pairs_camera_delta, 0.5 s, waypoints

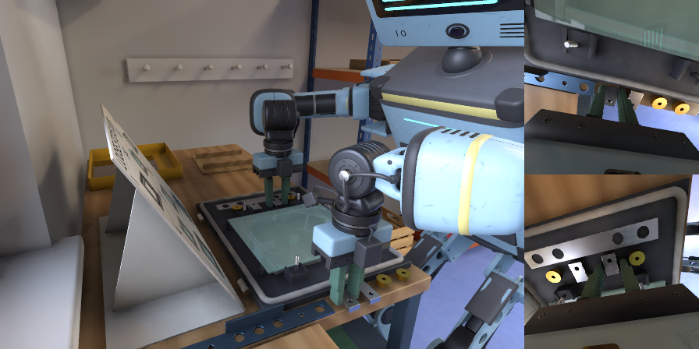R 36 63 811, -1 94 35, 91 -14 39, 31. L 131 187 523, -2 94 34, 90 -13 41, 22. Base. Camera 372, 1 -94 -35

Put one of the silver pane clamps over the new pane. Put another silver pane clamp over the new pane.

R: position x=+0 y=+0 z=+0 grip=-31 | L: position x=+0 y=+0 z=+0 rotation rx=+0.0 ry=+0.0 rz=+0.0 grip=-21 | base forward=+0 left=+0 turn_left=+0.0
